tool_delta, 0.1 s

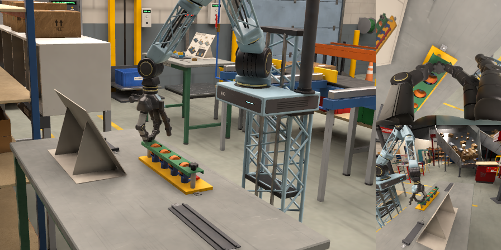R -140 539 1824, -1 100 0, 55 1 83, 23, tips 0 -23 175, 30 94 176, 0 23 178, -30 95 176. Base. Camera 645, 1 26 97, 100 -3 0

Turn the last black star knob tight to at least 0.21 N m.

R500499498500500497487t500499500i500501500m500501500r500500500 B500500500
